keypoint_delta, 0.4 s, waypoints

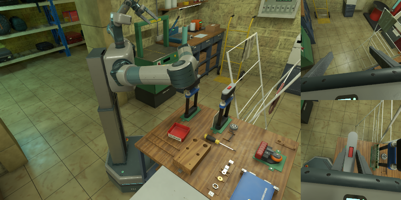R 262 563 1088, 33 87 36, 74 0 -68, 35. L 3 282 1713, 73 66 17, 49 -34 -80, 128. Base. Camera 1709, -4 56 83, 100 7 0

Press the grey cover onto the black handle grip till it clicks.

R500503500525500478474500524 L500500500 B500500500
